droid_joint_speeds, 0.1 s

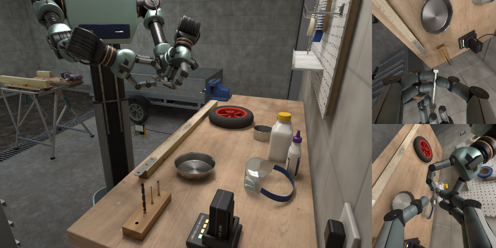R joints 57 -13 42 54 -91 -64, 642 93 1226, -9 87 -48, 23 49 84, 20, tips 0 -19 145, 12 18 146, -12 18 147. L joints 33 2 94 28 -99 -158, 637 152 1186, 40 -43 -81, 91 28 30, 1, tips 0 11 129, 12 -7 130, -12 -7 130. Torso joints 918. Camera 1409 -112 1390, -86 35 -38, 38 93 0

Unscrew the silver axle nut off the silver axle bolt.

[0.00, 0.00, -0.01, 0.01, 0.00, 2.12, 0.84, 0.000, 0.000, 0.000, 0.000, 0.000, 0.000, 0.000, 0.000, 0.000, 0.00, 0.00, 0.00, 0.00, 0.00, 0.00, 1.00, 0.000, 0.000, 0.000, 0.000, 0.000, 0.000, 0.000, 0.000, 0.000, 0.000]
